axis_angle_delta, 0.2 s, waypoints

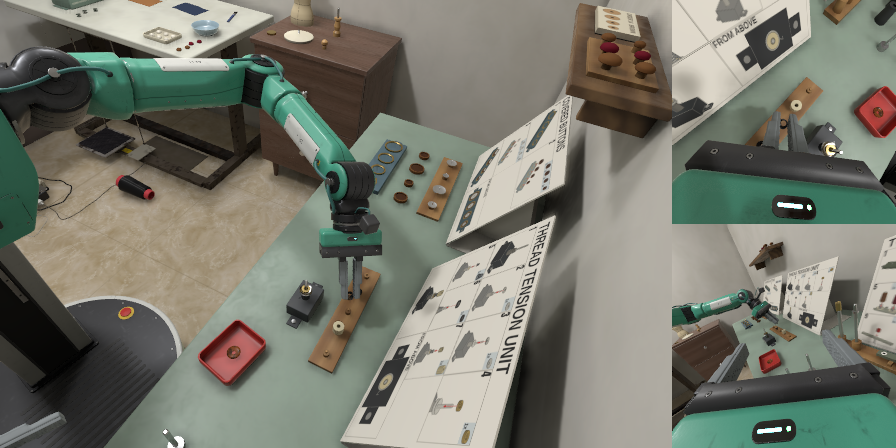R 552 -38 207, 30 95 -7, 94 -30 -17, 110. L 607 415 82, 43 -44 -79, -72 -70 0, 12. Camera 795 40 695, -37 59 -72, 79 60 8

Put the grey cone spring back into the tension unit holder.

right position: -0.1 0.0 0.0; rotation: 0.63 -0.65 -0.42 0.1
left position: -1.8 -0.9 3.3; rotation: 0.00 0.00 1.00 17.1; gripper: 0.0
